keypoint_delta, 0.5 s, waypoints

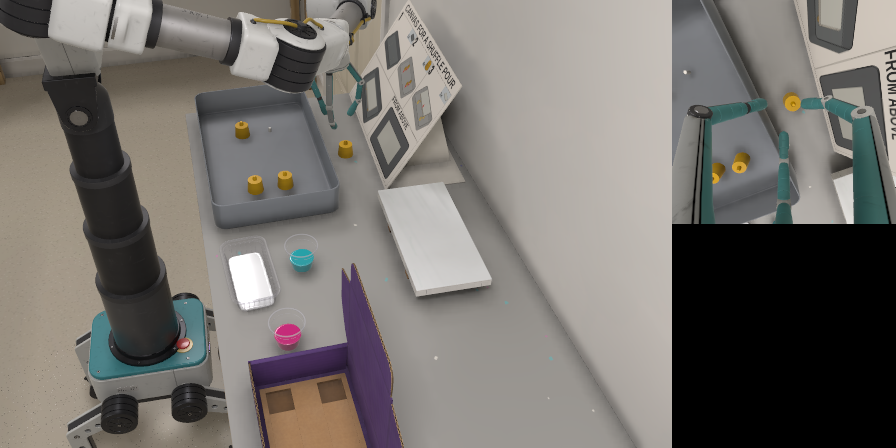R 0 935 1405, 7 99 8, 78 -1 -63, 53, tips 0 -33 200, 29 17 200, -29 16 199. Base. Camera 1044, 0 67 74, 100 0 0

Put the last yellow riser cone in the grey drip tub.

R522561497502500505495501485t500500500i499500500m501500500 B500500500
